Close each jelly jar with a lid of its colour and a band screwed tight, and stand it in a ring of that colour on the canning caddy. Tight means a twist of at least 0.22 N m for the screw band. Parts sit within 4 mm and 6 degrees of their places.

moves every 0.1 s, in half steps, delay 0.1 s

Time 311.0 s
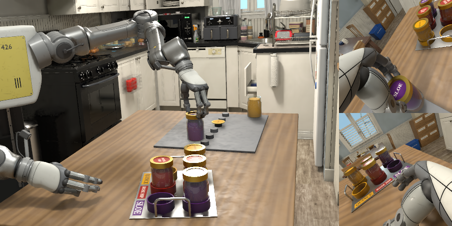C515 R436610503567547558566500425075t511505634i526597636m507597636r489544571e297587493 L510589580500600500441500581053t513484634i526416636m507415635r489453560e474524685

L414496410t499465491
L412496408498502502500t499465491
L412494410t499465491
L412498412t499465491
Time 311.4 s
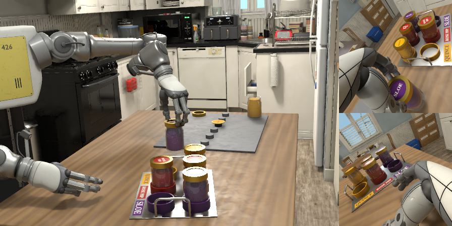C515 R436610503567547558566500425075t511505634i526597636m507597636r489544571e297587493 L492589560500600500441500581053t513484634i526416636m507415635r489453560e480545668

L414498412t499465491
L414498412t499465491
L412500412t499465491m501518495
L412500412500502500500t499465491
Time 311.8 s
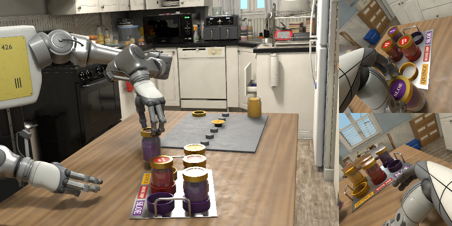C515 R436610503567547558566500425075t511505634i526597636m507597636r489544571e297587493 L474589541500600500442500581053t513484634i526416636m507415635r489453560e482560642

R498498502 L414500412t499465491
R509498512 L416502414t499465491
R525498525 L419506420t499465491
R536498536e543510514 L442514443t499466491m499518495
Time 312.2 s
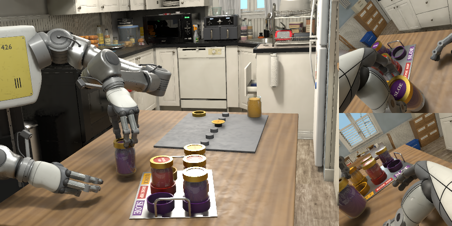C515 R438610505567547558566500425075t511505634i526597636m507597636r489544571e300589495 L456591521500600500442500582053t513484634i526416636m508415635r489453560e477568616

R542498540 L469522473t499466492
R540498540 L488520493t499466491
R536496536i500501500m500499500 L498512502t499465491
R523498523t501503500i500497500m500496500 L498504502t499466492
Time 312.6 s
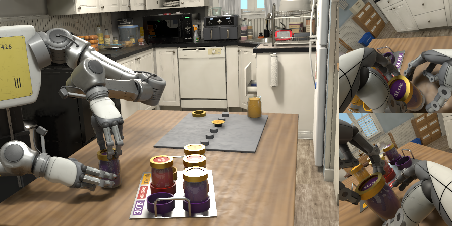C515 R447610513566547558566500425075t511505634i526597636m507597636r489544571e309592499 L450595515500600500442500582053t513484634i526416636m507415635r489453560e475571612

R508496510t501507500i500494500m500492500 Lt499466492
R500498502t502510500i500490500m500490500 Lt499466492
Rt502511500i500490500m500489500 Lt499466492i497516497
Rt502510500i500489500m500489500 Lt499466492
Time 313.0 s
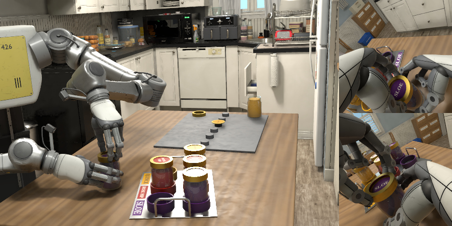C515 R449610515567547558566500425060t512513634i526589636m507588636r489544571e311592500 L450596515500600500442500582053t513484634i526416636m507415635r489453560e475571612

Rt500502499i500500499m500498499 Lt499466492
Rt501519497i499494499m500491497r500500498 Lt499466491
R496496502t503535492i498487497m499484494r500500497 Lt499465491
Rt504542489i498481497m499479494r500500497 Lt499465491i498517497
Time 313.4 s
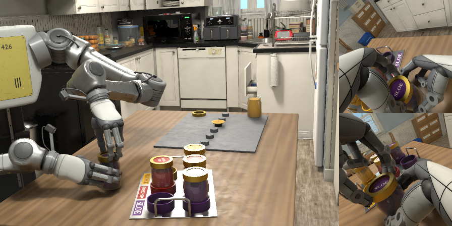C515 R449610515567547558566500425055t513515634i525585635m507586635r489544570e311592500 L450596515499600500442500582053t513484634i526416636m507415635r489453560e475571612

Rt503540489m499479494r500500497 L500496502t500464491m500519495
Rt504543487i499478496m499475493r500500497 Lt500464491
Rt504542487r500500497 Lt500464491
Rt504542487r500500497 Lt499465491
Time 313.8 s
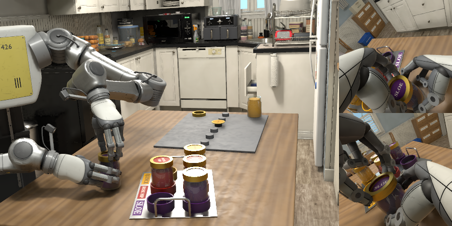C515 R449610515567547558566500425053t513516634i526584635m506586635r489544566e311592500 L450596515499600500442500582053t513484634i526416636m508415635r489453560e475571612

Rt504543487r500501497 Lt499465491m500518495
Rt504543487r500501497 L498498500500510498500t499478496i498510498m500511497
Rt503543487m500476493r500501497 L498498500500532498500t500496500i500502500m500502500
Rt503543487 L498498502500558500500t500501500i500499500m500499500e524468537
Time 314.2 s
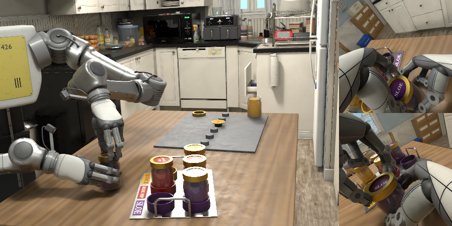C515 R449610515567547558566500425053t513516634i526584635m506586635r489545562e311592500 L450596515500600500451500587054t513485634i526416635m508415635r489453560e476570614

Rt503543487r500501498 L498498504500580500500
R498496502t503543487 L498498504500594500500t501496500i499501500m499501500r500502505
Rt503543487r500502499 L498498502500600502500t501489499i499505499m499505499r500503510
Rt503543487i498479496 L498498502500600502500t502478498i499511499m499510498r500502507
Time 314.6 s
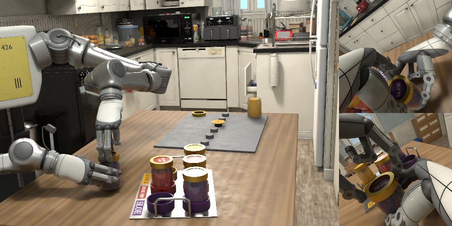C515 R449610515567547558566500425053t513516634i526584635m507586635r489546560e311593500 L450596515501600501515499599056t513486634i526415635m507414636r489456565e482559622

Rt503543487 L498496502498600502500t503467493i498517497m500516496r500500501
Rt503543487 L498496502498600502500t503465492i498518497m500517495r500500497
Rt503543487 L498496502500600502500t502469493i498516497m500516496r500500497e491486438
Rt503543487 L498496502500600500500t502473495i498514498m500514497r500500497
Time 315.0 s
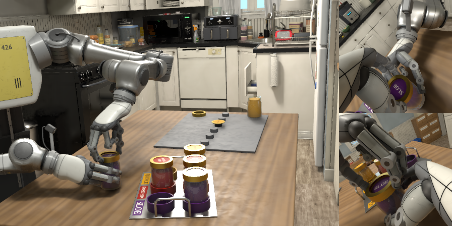C515 R449610515567547558566500425053t513516634i526584635m507586635r489547560e311592500 L450596516501600500578500563053t513484634i526415635m507414635r489456566e483551616

Rt503543487 L496496502500600500500t501478496i498512498m500511497r500499497
Rt503543487 L496498502502600500500t501482497i499510499m500509498r500499497
Rt503543487 L496496502502602500500t500486498i499507499m500507499r500499497
Rt503543487 L496496502502596500500t500491499i499505499m500504499r500500499
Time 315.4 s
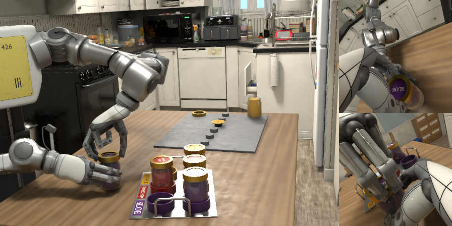C515 R449610515567547558566500425053t513516634i526584635m507586635r489547560e311592500 L450596516500600499600500494054t513485634i526415635m507414635r489455562e478550597

Rt503543487 L496496502502580498500t500498500i500501500m500501500r500501501e466478418
Rt503543487 L496496502502556498500t500500501i500499500m500499500e477466439
Rt503543487 L496496502502528498500t500500501
Rt503543487 L498496502502500500500t500500499i500499500m500499500r500500501
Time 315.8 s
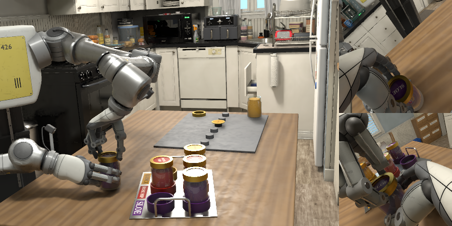C515 R449610515567547558566500425053t513516634i526584635m507586635r489547560e311592500 L450596516500600500588500453058t512487635i526414635m507413635r489456563e473545587

Rt503543487 L498498502500470500500t500500499i500499500m500499500
Rt503543487 L498498502500442500500t500503499i500496500m500496500e522502541
Rt503543487 L498500502500420500500t499507500i499492500m500493500r500500503
Rt503543487 L500498502500406500500i499493500m500494500r500501505e530520581
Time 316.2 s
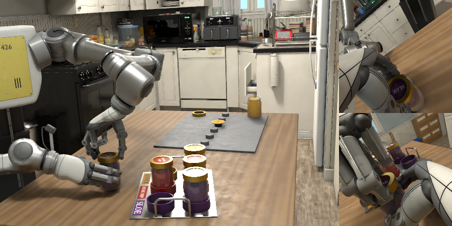C515 R449610515567547558566500425053t513516634i526584635m507586635r489547560e311593500 L450597515501600501599500489064t512489634i526410635m507409635r489456564e478545595

Rt503543487 L498498502498400500500t499503500i500497500m500497500r500501506
Rt503543487 L498498502498398500500
Rt503543487 L498498502498400502500r500500503
Rt503543487 L496498502496400502500
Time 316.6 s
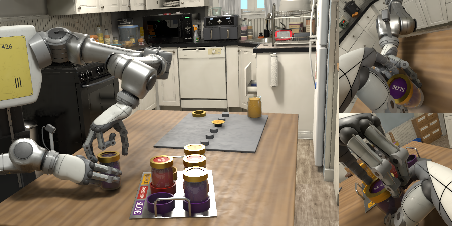C515 R449610515567547558566500425053t513516634i526584635m507586635r489547560e311592500 L451597515501600501580499560071t512492634i526406635m507406635r489457570e483548614

Rt503543487 L496500502496400500500
Rt503543487 L494498502498400500500
Rt503543487 L494498500498400500500
Rt503543487 L494498500496402500500
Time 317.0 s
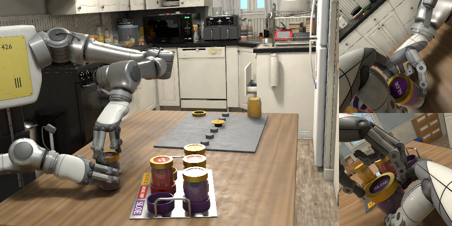C515 R449610515567547558566500425053t513516634i526584635m507586635r489547560e311592500 L450597516500600502518498598070t512492634i526406635m507406635r489457571e484552623

Rt503543487 L494500500496400500500
Rt503543487 L494500500498406500500t501497500i499503500m500503500
Rt503543487 L496498498500422498500t501495500i499505500m500506500
Rt503543487 L496498500500442498500t501495500
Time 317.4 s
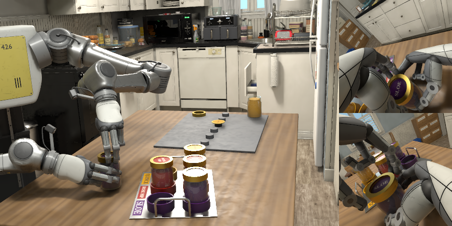C515 R449610515567547558566500425053t513516634i526584635m507586635r489547560e311592500 L450597515499600500453500588066t512490634i525409635m507408636r489457571e479563616

Rt503543487 L496498500500470498500t501495500i500505500m500505500
Rt503543487 Lt501496500i500505500m500505500
Rt503543487 Lt500501500i500505500m500505500
Rt503543487 Lt500491500m500503499
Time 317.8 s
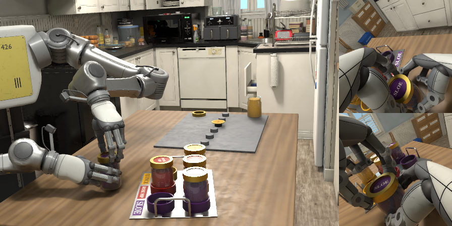C515 R449610515567547558566500425053t513516634i526584635m507586635r489547560e311592500 L450597515500600500442500582057t512487634i525414636m507414636r489457571e478565613

Rt503543487 L496496502500510500500t502474496i499510498m500510497r500500497
Rt503543487 L496498500500532500500t504459490i499517497m500516495
Rt503543487 L498498500500558500500t503460490i499518497m500518495r500500497
Rt503543487 L498498500500580500500t503462490i498520496m500519495r500500497
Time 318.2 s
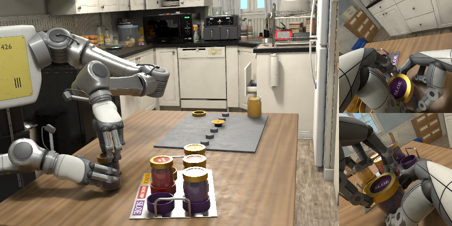C515 R449610514567547558566500425052t513516634i526584635m507586635r489547560e311592500 L450597515500600501463499593053t513484634i526415635m507415635r489457568e480562617

Rt503543487 L498498500498594500500t502468492i498517497m500517496r500500497
Rt503543487 L496496500498600500500t502473495i498514498m500513497r500500497
Rt503543487 L496496500498600502500t501480497i499510499m500509498r500499497
Rt503543487 L496496500500598502500t500486498i499507499m500507499r500499497
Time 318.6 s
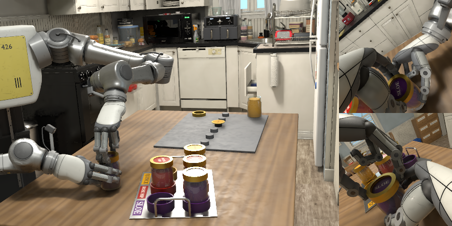C515 R449610515567547558566500425052t513516634i526584635m507586635r489547560e311592500 L450597515501600501533499594053t513484634i526415635m507415635r489456565e484550622

Rt503543487 L496496500500598502500t500490499i500505500m500505499r500499497
Rt503543487 L494498500500600502500t500492500i500504500m500504500
Rt503543487i498480496 L494496500500600502500t500490499i499506500m500505499r500499498
Rt503543487 L492496502500602502500t501484498i499508499m500508499r500498499
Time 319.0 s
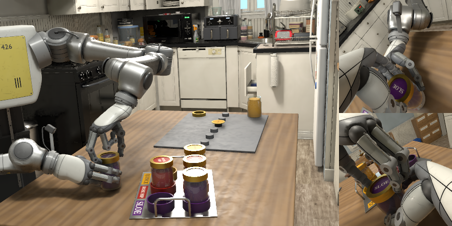C515 R449610515567547558566500425053t513516634i526584635m507586635r489547560e311593500 L450597515501600500588500548055t513486634i526415636m507415635r489455561e483545611

Rt503543487 L492498502502602500500t501478496i499511498m500510497
Rt503543487 L492498502502602500500t501477496m500511497
Rt503543487 L494496504502594500500t501486499i499506500m500506499
Rt503543487 L494496504502580500500t500498500i500501500m500501500r500501500
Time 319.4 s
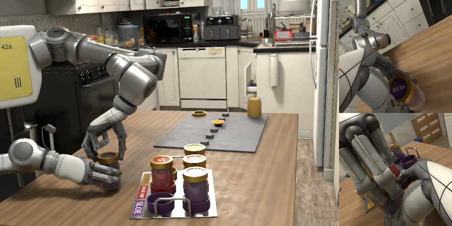C515 R449610515567547558566500425053t513516634i526584635m507586635r489547560e311593500 L449597515500600499597500476054t513485634i526416635m507416635r489454561e476546592

Rt503543487 L494496504502558498500t500501500i500499500m500499500
Rt503543487 L496498502502530498500i500499500m500499500
Rt503543487 L496498502502500498500t500501500i500498500m500498500
Rt503543487 L498498504502468498500m500498500
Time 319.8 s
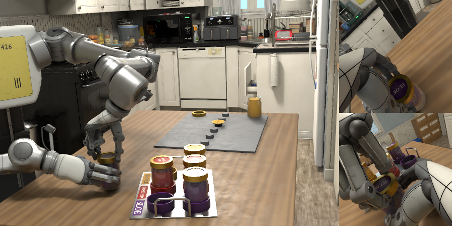C515 R449610515567547558566500425053t513516634i526584635m507586635r489547560e311593500 L449597515500600500589500454058t512488634i526414636m507414635r489454561e473545586

Rt503543487 L498498504500442500500t499504500i500496500m500495500e522504539
Rt503543487 L500498504500420500500t499506500i500493500m500492500r500501504
Rt503543487 L500498504500406500500t499506500m500494500r500501506
Rt503543487 L500498504498400502500t500502500r500501506e534506590
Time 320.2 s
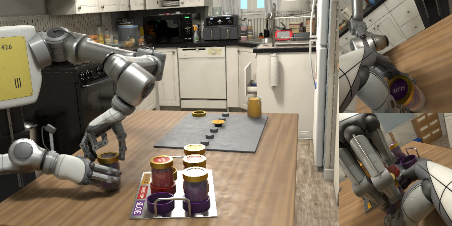C515 R449610515567547558566500425053t513516634i526584635m507586635r489547560e311592500 L449597515501600501600499507070t511493634i526407636m507407635r489455564e479546599

Rt503543487 L498498502498398502500t500499500r500501506
Rt503543487 L498498502498398500500r500501505
Rt503543487 L498496502498400500500
Rt503543487 L496496502496400500500t500499500
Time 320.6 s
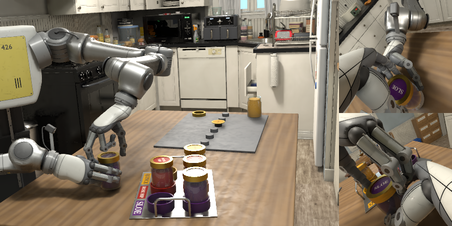C515 R449610515567547558566500425053t513516634i526584635m507586635r489547560e311592500 L450597515501600501568498573070t511493634i526406635m507407635r489457571e484545617

Rt503543487 L494498502496400500500
Rt503543487 L494498502498400502500
Rt503543487 L496498500498400500500
Rt503543487 L496498500498400498500
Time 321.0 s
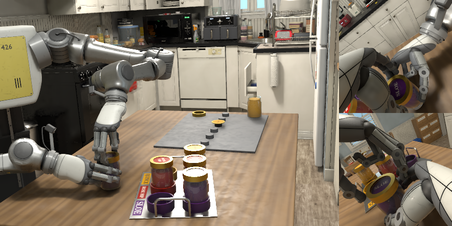C515 R449610515567547558566500425053t513516634i526584635m507586635r489547560e311592500 L450597515500600501500499600070t512492634i526406635m507407635r489457571e484552622

Rt503543487 L496498500498406498500t500498500i500503500m500503500
Rt503543487 L496498500498420498500t501495500i500506500m500505500
Rt503543487 L496498500498442498500t501492500i500505500m500505500
Rt503543487 L496496502500472498500t501496500i500505500m500505500
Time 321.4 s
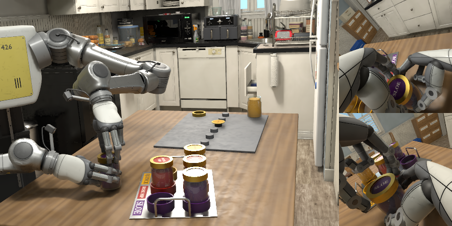C515 R449610515567547558566500425053t513516634i526584635m507586635r489547560e311592500 L450597515499600500445500584061t512488634i526411635m507411635r489457571e479562614

Rt503543487 L498498502500492498500t501496500i500505500m500505500
Rt503543487 Lt501497500
Rt503543487 Lt501488499i499505500m500505499r500500499
Rt503543487 L496498500500510500500t502472495i498512498m500512497r500500497
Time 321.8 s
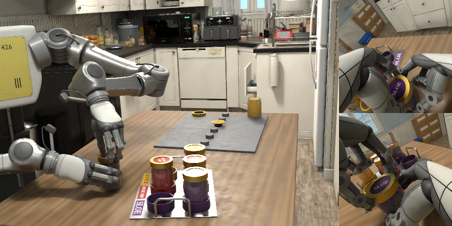C515 R449610515567547558566500425053t513516634i526584635m507586635r489547560e311592500 L450597515500600500442500582056t513486634i526414636m507414636r489457571e479563613

Rt503543487 L496498500500532500500t504458488i498519496m499519494
Rt503543487 L496498502500556500500t504458488i498520496m499519494r500500497
Rt503543487 L498498504500578500500t504457487i498523496m499522494r500500497
Rt503543487 L498498504500592500500t504458487i498523495r500500497
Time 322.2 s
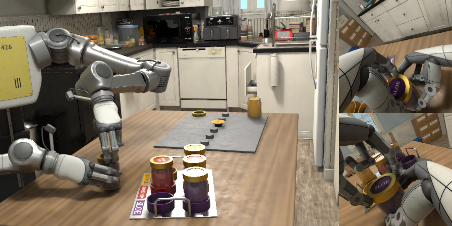C515 R449610515567547558566500425053t513516634i526584635m507586635r489547560e311593500 L449598515500600501477500597053t513483634i525415635m506415635r489457567e482557620

Rt503543487 L498496502500598500500t504457487r500500497
Rt503543487 L498496502500598502500t504458486r500499497
Rt503543487 L496498500500598502500t504457486r500499497
Rt503543487 L496498500500598502500t504457486r500499497
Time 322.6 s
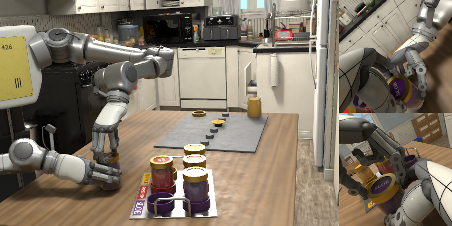C515 R449610515567547558566500425053t513516634i526584635m507586635r489547560e311593500 L449598515501600501548499588052t513483634i526415635m506415635r489456563e485545621

Rt503543487 L496496502500598502500t503457487
Rt503542487 L496496502500600502500t503458487r500499498
Rt503543487 L496496502500598502500t503457487
Rt503543487 L496496502502598500500t503458487r500498499
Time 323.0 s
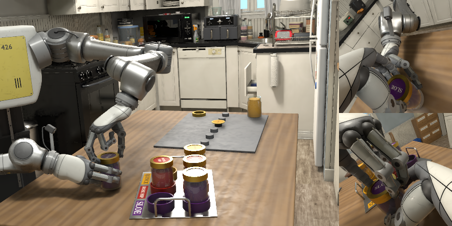C515 R449610515567547558566500425053t513516634i526584635m507586635r489547560e311593500 L450598516500600499594500534053t513483634i526415635m506415635r489455561e483544608

Rt503543487 L494498502502600500500t503458487
Rt503543487 L494496502502594500500t503459488i498522496m500521494
Rt503542487 L494496502502578500500t503459488
Rt503542487m499477493 L494496504502556498500t503459488
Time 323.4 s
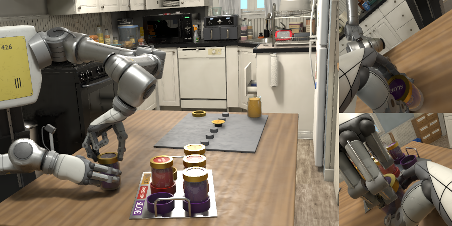C515 R449610514567547557565500424053t513515634i526583635m507585635r489547560e311593500 L450598516499600499593500464052t513483634i526415635m505415635r489453560e476544591

Rt503542488i498481497 L494496504502530498500t502459488m501520494
Rt503542488i498483497m499479494 Lt502460488i498521496
Rt502541489m499480495 Lt502460488
Rt502539489i499485497m499482495 L496498502500504500500t502460489
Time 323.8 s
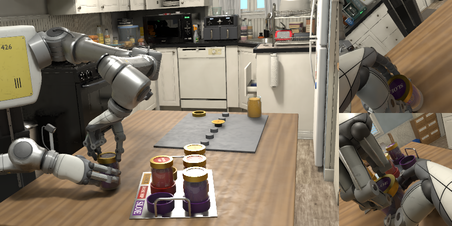C515 R449610515568547557564500424053t513514634i525583635m507584634r489547560e310594501 L450598516500600500591500458052t513483634i526415635m505416635r489453560e474544588

Rt502538490m500482496 Lt502461489
Rt502537491i499486498m500483496 L496496502t501461489
Rt501523496i499492499m500489498 Lt501461489
Rt500504500i500499500m500498500 Lt501461489
Rt500499500i500501500m500501500 Lt501461489
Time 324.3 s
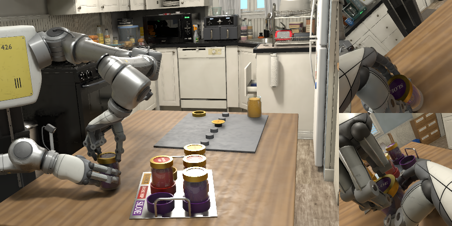C515 R449610515568547557565500424054t512513634i525583635m507584635r489547560e310594501 L449598516500600500591500458052t513483634i526415635m505415635r489453560e474544588

Lt501461489
R490498496i500501500m500501500 L498488502t501461489m501519495
R477498483t500500499i500501500m500501500 L498468502500498500500t501461489e500480492
R461498472t500497499i500504500m500504500 L500444500500484500500t500462489e508470504
